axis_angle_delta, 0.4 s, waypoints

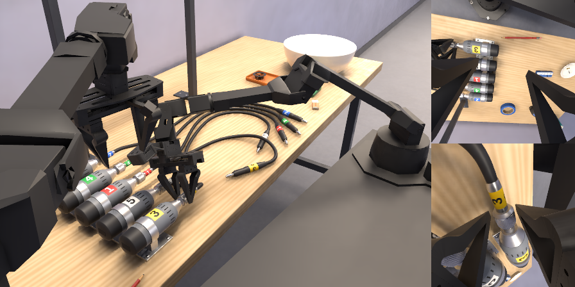R 365 11 45, -44 23 -87, -90 -9 43, 35. L 303 186 284, 1 4 -100, 0 100 4, 66. Camera -145 470 613, 57 -63 -53, -75 -66 0

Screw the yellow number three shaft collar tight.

right position: 0.2 -0.1 0.2; rotation: 0.08 -1.00 -0.02 24.0; gripper: 3.6
left position: 0.0 0.0 0.0
